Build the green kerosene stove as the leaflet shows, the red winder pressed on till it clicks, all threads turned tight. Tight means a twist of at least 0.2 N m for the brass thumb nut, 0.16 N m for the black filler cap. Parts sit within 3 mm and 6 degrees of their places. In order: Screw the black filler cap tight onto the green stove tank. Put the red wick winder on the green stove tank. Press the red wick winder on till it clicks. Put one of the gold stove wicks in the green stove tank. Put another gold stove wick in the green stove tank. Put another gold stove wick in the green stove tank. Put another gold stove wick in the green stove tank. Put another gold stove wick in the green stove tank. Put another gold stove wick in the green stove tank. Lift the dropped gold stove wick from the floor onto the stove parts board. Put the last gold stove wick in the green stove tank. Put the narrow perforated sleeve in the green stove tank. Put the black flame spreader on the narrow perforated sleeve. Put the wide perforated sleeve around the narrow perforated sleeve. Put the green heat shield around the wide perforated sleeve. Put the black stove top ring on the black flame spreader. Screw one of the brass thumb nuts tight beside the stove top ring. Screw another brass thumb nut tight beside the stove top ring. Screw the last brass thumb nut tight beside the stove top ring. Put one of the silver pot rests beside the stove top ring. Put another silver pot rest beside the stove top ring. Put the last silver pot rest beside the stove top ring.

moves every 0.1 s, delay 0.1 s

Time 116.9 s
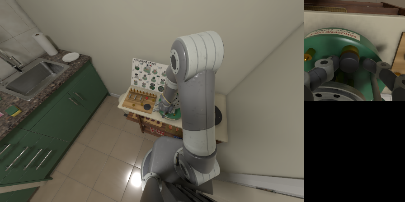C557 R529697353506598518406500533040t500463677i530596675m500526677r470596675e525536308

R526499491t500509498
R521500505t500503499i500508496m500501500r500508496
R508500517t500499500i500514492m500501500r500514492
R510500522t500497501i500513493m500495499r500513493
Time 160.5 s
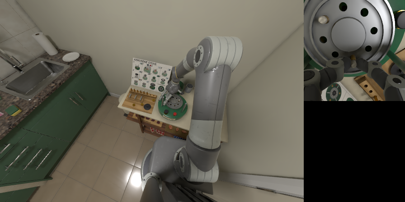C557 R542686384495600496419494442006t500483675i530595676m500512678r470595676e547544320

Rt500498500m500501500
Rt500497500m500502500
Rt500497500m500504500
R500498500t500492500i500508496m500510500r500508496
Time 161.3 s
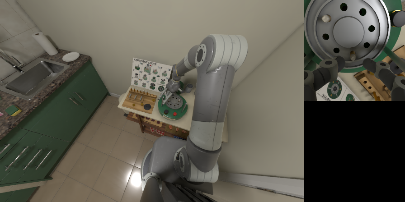C557 R542679384495600497419494442034t500470676i530613667m500527678r470610668e547540316

R485476509t500499500i500507495r500508494e490495494
R474495515r500504496
R460511523499501500500r500502498
R451520528i500507494r500502498
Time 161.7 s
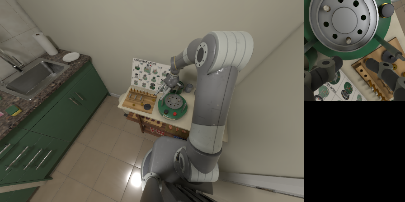C557 R535669388494600497419494442040t500467676i530618663m500530678r470624658e544538314

R446523530
R446522530
R446522529e470533525
R447522529
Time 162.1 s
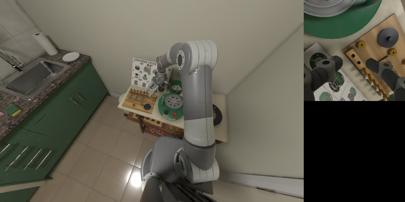C557 R510679402495600495418493443040t500467676i530624657m500530678r470623659e530554329

R451523527501501501500
R458524524
R473524515
R487523507
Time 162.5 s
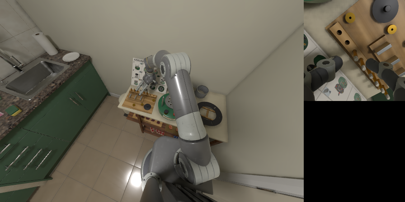C557 R492688412494600495418493443040t500467676i530625657m500530678r470623659e522567335

R497514503
hold
hold
R500500500500500500500
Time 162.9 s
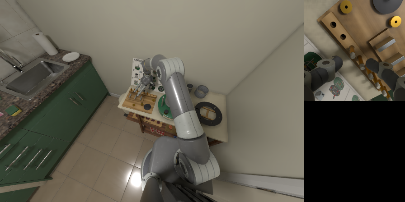C557 R488695414494600496418493443040t500467676i530625657m500530678r470623659e520573338

hold
hold
R500507500t500504500m500496500r500502498
R500515500t500505500m500495500
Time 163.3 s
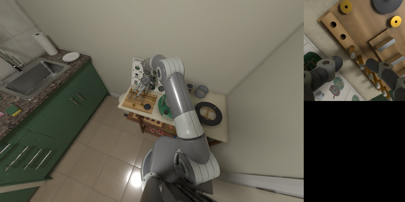C557 R488695414494600496418493443040t500467676i530625657m500530678r470623659e520573338

R500518500t500505500
R500515501t500505500m500495500
R500511500t500505500m500495500
R500507500t500505500m500495500
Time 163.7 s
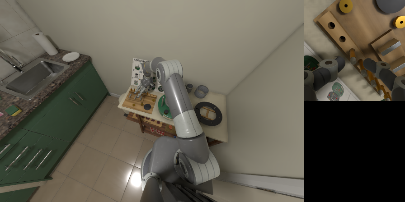C557 R488701414494600496418493443029t500472676i530625657m500525678r470622660e520577340

R500503500t500505500m500495500
Rt500505500m500495500
Rt500505500m500495500
Rt500505500m500495500
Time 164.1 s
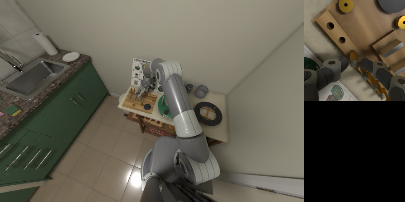C557 R488703414494600496418493443018t500478676i530625657m500519678r470622660e519578340

Rt500505500m500495500
Rt500505500m500495500
Rt500501500m500499500
Rt500503498i500499501m500494497r500502498
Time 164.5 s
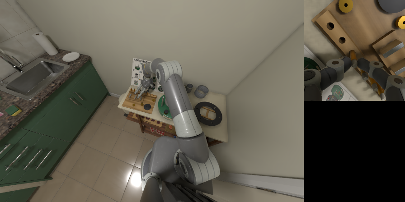C557 R488703414494600496418493443008t500483676i530625657m500515679r470622660e519578340

Rt500506497i500495504m500489495r500498502
Rt500509496i500491507m500485493r500494505
Ri500492506m500487494r500492506
Ri500492506m500487495r500492506
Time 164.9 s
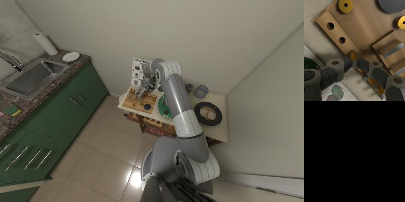C557 R488703414494600496418493443006t500483675i530618663m500513677r470617664e520578340

R500498500i500492505r500494504
R500489500i500492505r500498501
R501479500i500492505
R502470499i500492505r500503498
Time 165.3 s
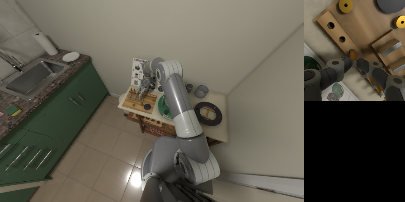C557 R488700414494600496418493443006t500484675i530608669m500513677r470605672e520577340

R505468498500502500500i500492505e501479489
R517471493500508500500i500491504r500504497
R530476487500513500500
R543476482500518499500i500495502
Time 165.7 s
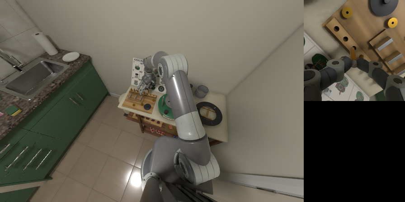C557 R494687412494600497414493450006t500484675i530598675m500513677r470604673e522567335

R550475479499522499500
R552474477499523500500
R554474477499523500500
R554474477499523500500e516471474
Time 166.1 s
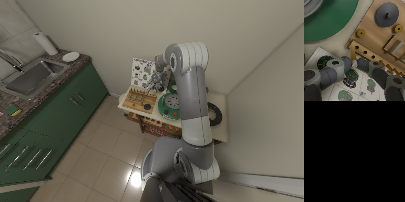C557 R515676403493600499402493481006t500484675i530595676m500513677r470602674e530551326

R553474478499523500500
R552475478499523500500
R550479479499522500500
R542492483499518500500
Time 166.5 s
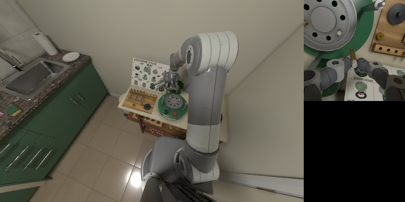C557 R538665393493600502402492516006t500484675i530595676m500513677r470602674e538538314

R530507488499513499500
R517519493499507499500
R508523497499503500500
R503515499
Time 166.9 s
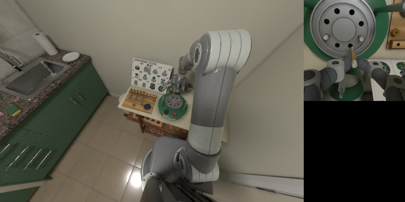C557 R550669388493600502406493532006t500484675i530595676m500513677r470602674e542536311

hold
hold
hold
R500504500
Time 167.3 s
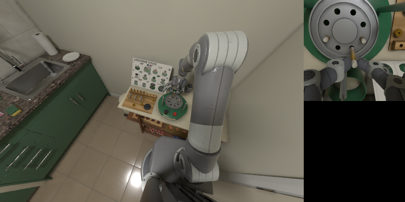C557 R550672388493600502406493533006t500484675i530595676m500513677r470602674e543538313

R500508500
R500510500
R500512500501500500500
R500519500
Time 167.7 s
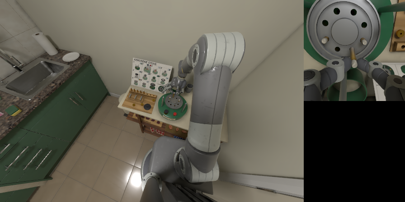C557 R550675388493600502406493533006t500484675i530595676m500513677r470602674e543539315

R501525499e499511514
R501523500e498511513
R500516500
R500507499
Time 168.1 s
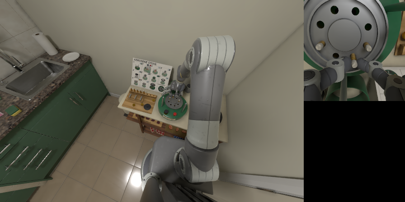C557 R550685388493600502406493533006t500484675i530595676m500513677r470602674e543543319

hold
hold
R500499500t500507497m500490496r500505497
R500498500t500502499m500497499r500502499
R500498500t500499500m500501500r500501500
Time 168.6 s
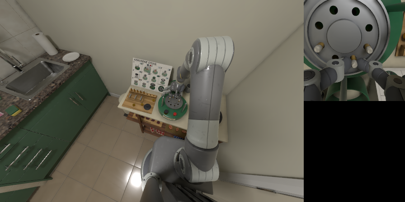C557 R550686388493600503406492533006t500484675i530595676m500513677r470602674e543544320

Rt500498500m500502500
Rt500497500m500503500
R500498500t500496500m500504500r500498501
R500488500t500488500i500514493m500513500r500511493
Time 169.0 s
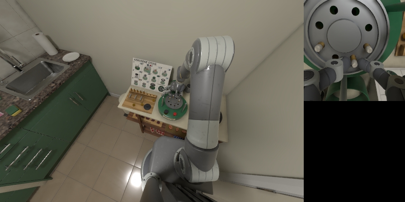C557 R550686388493600503406493533011t500481675i530595676m500515678r470602674e543544320

R499480501500501500500t500487500i500517491m500514500r500514491
R492484503500503500500i500517490
R481494507500505500500i500516489r500507495
R464503515499510500500i500513490r500505496
